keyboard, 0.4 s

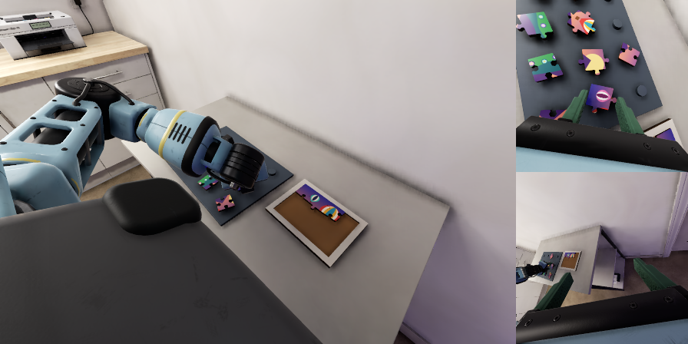R 444 146 -164, 10 63 77, 85 34 -39, 110. L -39 455 422, -4 81 58, 97 -11 23, 51. Base. Head 44 45. Camera 502, 0 71 71, 100 0 0

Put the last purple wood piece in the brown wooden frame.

L> a3 f1 s1 i2 e3 l8
